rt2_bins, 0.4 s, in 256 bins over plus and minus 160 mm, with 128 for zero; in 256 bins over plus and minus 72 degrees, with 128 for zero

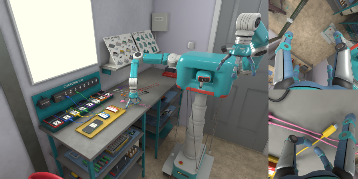R 375 -479 8, 0 0 -100, 17 98 0, 11, tips 0 -13 109, 94 0 111, 0 11 108, -92 0 112. L 538 218 488, 0 -1 -100, 0 -100 1, 126, tips 0 73 123, 73 0 123, 0 -73 123, -73 0 123. Base. Camera 1412 236 741, -75 -51 -42, -56 83 -2

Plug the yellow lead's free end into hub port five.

0 128 128 122 128 128 128 223 128 127 129 130 128 126 128 131 130 127 128 127 128 128 128 128 128 128 0 128 128 128 128 128 128 128 128 128 128 128 128 128 128 128
